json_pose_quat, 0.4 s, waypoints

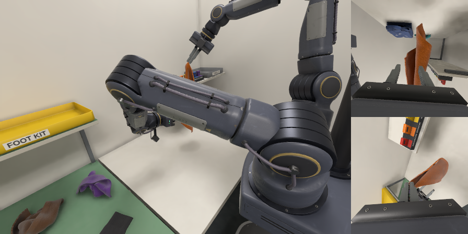R 556 -143 489, 57 29 -77, -68 -36 -64, 2. L 532 -2 251, -13 -98 -18, 99 -13 0, 49. Base. Camera 37 527 563, 64 -65 -41, -74 -67 -9
{"right": {"position": [0.556, -0.143, 0.489], "rotation": [0.291, -0.804, 0.487, -0.177], "gripper": 0.002}, "left": {"position": [0.532, -0.002, 0.251], "rotation": [0.423, 0.577, 0.507, -0.482], "gripper": 0.049}, "base": [0.000, 0.000, 0.000]}

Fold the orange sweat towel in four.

{"right": {"gripper": 0.004}}
